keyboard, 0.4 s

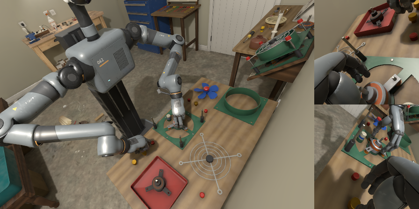R -216 663 333, 0 100 0, 80 0 60, 30, tips 17 24 124, 26 70 124, 6 70 124, -13 40 66. L -21 677 496, -3 100 -1, -10 1 100, 67, tips 16 -5 124, 27 -88 125, 6 -89 125, -13 -42 60. Base. Camera 731, -15 72 68, 98 20 0

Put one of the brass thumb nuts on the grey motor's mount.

L> d15 r58 w15 x22 thumb 0 -16 0 index -1 13 0 middle 0 15 0 ring 0 2 5
